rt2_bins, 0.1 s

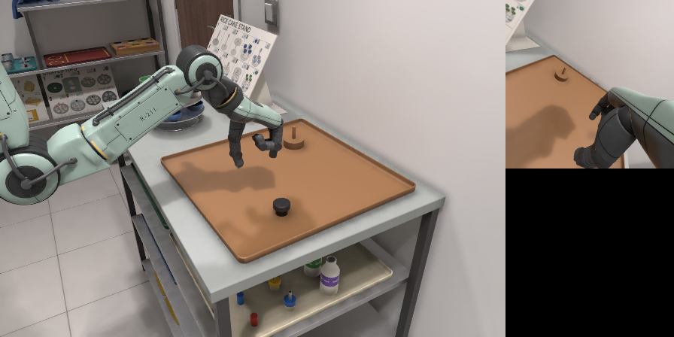R 547 -140 110, 1 3 -100, 94 -33 0, 43, tips 20 14 149, 19 98 150, 8 52 89, -13 49 79. Base. Camera -34 -709 562, 61 61 -51, 69 -72 -3

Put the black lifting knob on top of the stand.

0 125 111 123 127 129 132 161 128 128 128 128 128 128 128 128 128 128 128 128 128 128 128
